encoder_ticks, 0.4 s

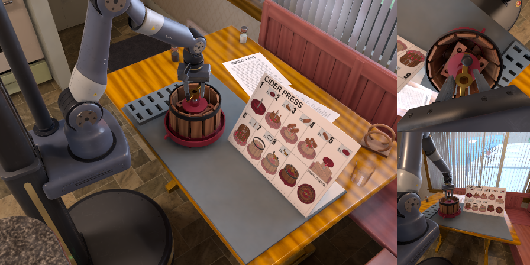R joints -2 30 98 0 52 126, 466 14 946, 1 0 -100, -82 57 -1, 46. Torso joints 513. Base. Camera -15 -916 1862, 32 60 -73, 88 -48 0
2027,2388,3159,2050,2637,3484,46,513,0,0,2048

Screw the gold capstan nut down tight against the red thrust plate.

2028,2370,3155,2051,2657,3482,47,513,0,0,2048
